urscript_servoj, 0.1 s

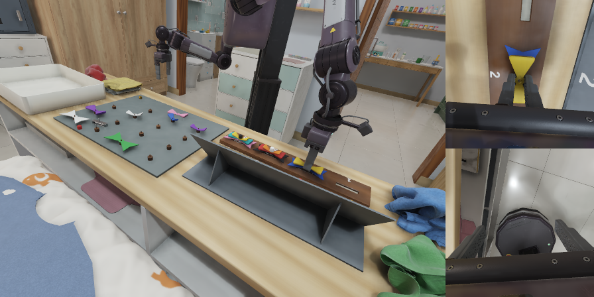R joints 5 0 -19 107 5 -112 30, 442 -110 835, 0 0 -100, -26 -96 0, 110. L joints 56 135 -131 89 -24 24 14, -122 643 825, -1 0 -100, 58 81 0, 14. Torso joints 728. Base. Camera 184 1130 1157, -9 -84 -53, -99 3 12
servoj([0.0898, -0.0008, -0.3249, 1.8594, 0.0805, -1.9466, 0.5150]) # right
rq_move(0) # right
servoj([0.9705, 2.3618, -2.2881, 1.5504, -0.4109, 0.4276, 0.2419]) # left
rq_move(222) # left
set_torso([0.728])
set_base([0.000, 0.000, 0.0000])

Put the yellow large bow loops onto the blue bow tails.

servoj([0.9761, 2.3582, -2.2936, 1.5474, -0.4088, 0.4248, 0.2421]) # left
rq_move(236) # left
